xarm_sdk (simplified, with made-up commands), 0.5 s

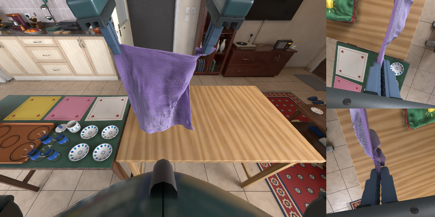R 456 -119 1315, 24 7 -97, 97 1 25, 4. L 455 126 1314, 24 -11 -96, -97 -1 -24, 3. Base. Head 0 45. Camera 111 0 1429, 71 0 -71, 0 -100 0
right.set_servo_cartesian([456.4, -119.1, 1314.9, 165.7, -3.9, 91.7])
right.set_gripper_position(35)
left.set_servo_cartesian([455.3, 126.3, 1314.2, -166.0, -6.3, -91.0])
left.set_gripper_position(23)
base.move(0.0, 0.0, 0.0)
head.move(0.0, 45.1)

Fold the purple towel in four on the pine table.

right.set_servo_cartesian([462.9, -115.3, 1280.6, 166.4, -14.3, 94.2])
right.set_gripper_position(0)
left.set_servo_cartesian([465.0, 111.9, 1334.0, -163.9, -5.8, -91.2])
left.set_gripper_position(1)
base.move(0.1, 0.0, 0.0)
